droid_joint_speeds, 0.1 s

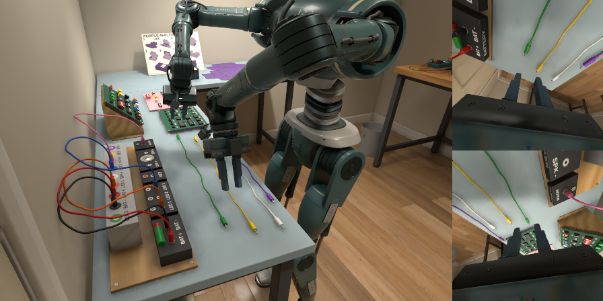R joints 97 31 -118 106 80 -89 -2, 424 -208 969, 4 -44 -90, 98 -17 12, 28. L joints 97 30 -126 113 78 -84 6, 383 212 936, 4 44 -90, -98 -17 -12, 28. Torso joints 487. Base. Camera 609 776 1365, -31 -82 -48, -94 35 0

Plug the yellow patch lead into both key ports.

[-0.23, -0.16, -0.48, 0.24, -0.23, -0.31, 0.08, 0.75, -0.42, -0.26, -0.11, -0.13, -0.16, -0.63, -0.15, 0.75, 0.010, 0.000, 0.000, 0.00]
